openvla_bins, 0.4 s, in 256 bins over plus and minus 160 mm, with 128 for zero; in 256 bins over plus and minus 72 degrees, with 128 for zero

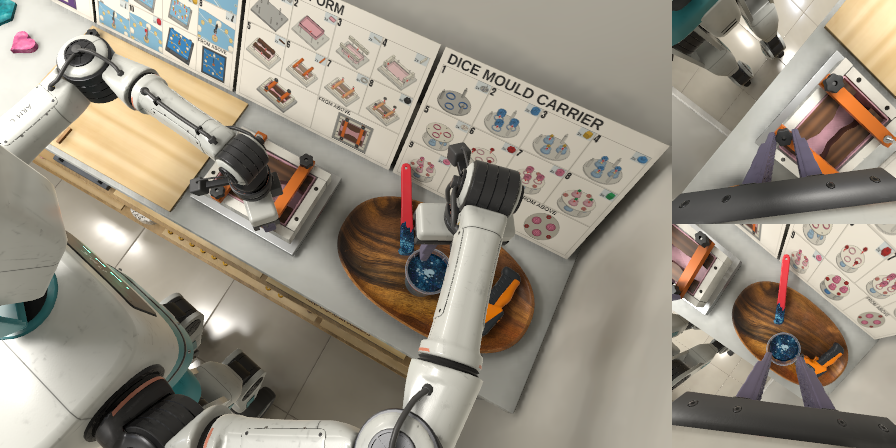R 177 48 778, 0 33 94, 100 1 -1, 45. L -141 -13 937, 0 33 95, -33 -89 31, 29. Base. Camera 962, 0 -33 -94

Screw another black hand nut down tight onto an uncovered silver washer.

128 128 128 128 128 128 89 129 128 128 128 142 167 0 128 128 128
